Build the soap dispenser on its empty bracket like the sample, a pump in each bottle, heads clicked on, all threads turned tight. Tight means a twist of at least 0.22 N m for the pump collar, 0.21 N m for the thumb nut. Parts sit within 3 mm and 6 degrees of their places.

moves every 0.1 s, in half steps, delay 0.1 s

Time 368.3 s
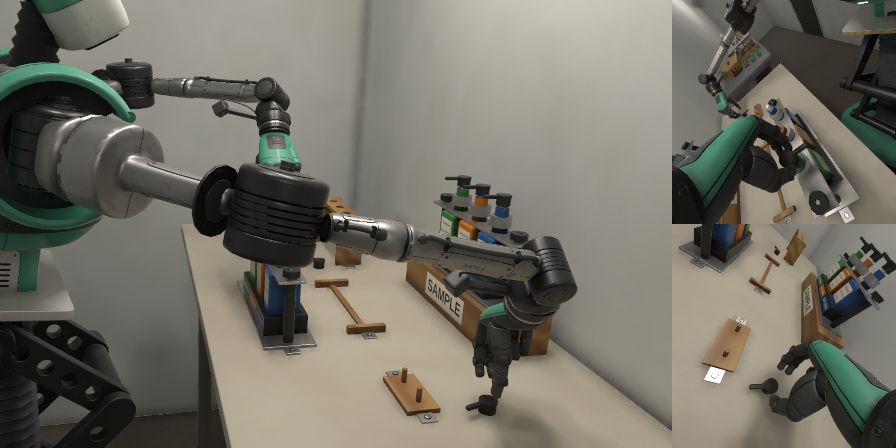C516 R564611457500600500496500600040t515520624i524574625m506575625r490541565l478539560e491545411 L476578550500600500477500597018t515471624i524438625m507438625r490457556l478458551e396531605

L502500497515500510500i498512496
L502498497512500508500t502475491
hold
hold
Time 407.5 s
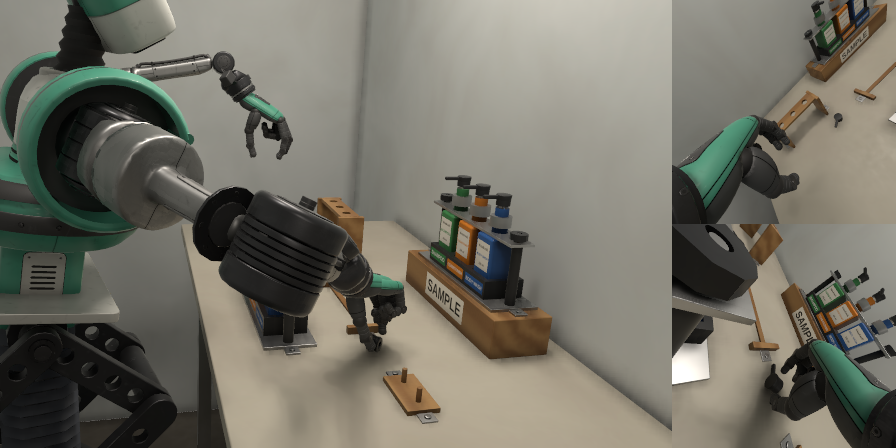C516 R526618499526596506543483588020t515522624i515571625m506543574r490540566l479539560e494549393 L467566629500600500400500493045t515483624i524423625m506423626r490460566l478461559e363534607

Rt500503500i500496500
Rt500503500i500497500m500500498r500500498l500500498
Rt500503499i500497499m500500497r500500497l500500497
Rm500500497
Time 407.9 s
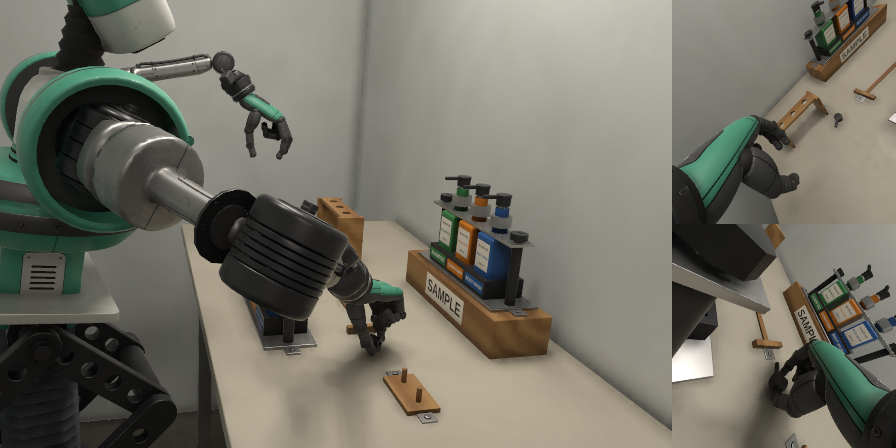C516 R526620499526596506543483588013t515527624i516567625m506543573r490540565l479539559e494550394 L467566629500600500400500493045t515483624i524423625m506423626r490460566l478461559e363534607

Rm500500497r500500497l501501498
Rm500500497r500501498l500501498
Rr500501498
Rl500500499
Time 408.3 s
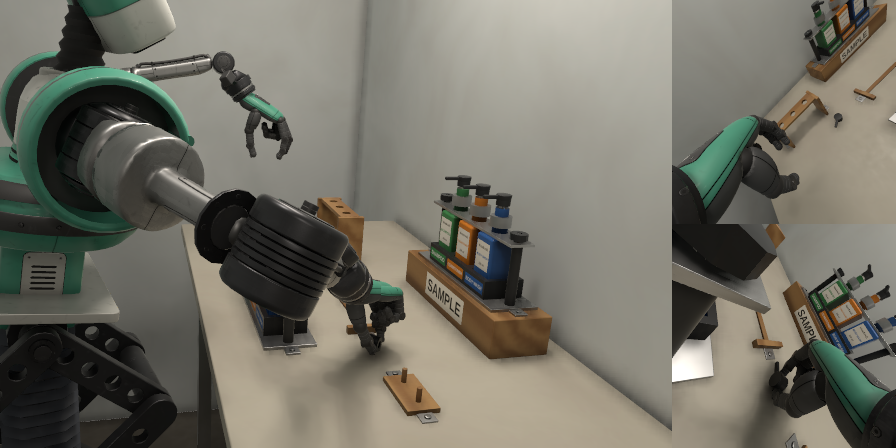C516 R526620499526596506543483588010t515529623i516565624m506543569r490541562l478540555e494550394 L467566629500600500400500493045t515483624i524423625m506423626r490460566l478461559e363534607

hold
hold
R498492499
R498486499
R500482500
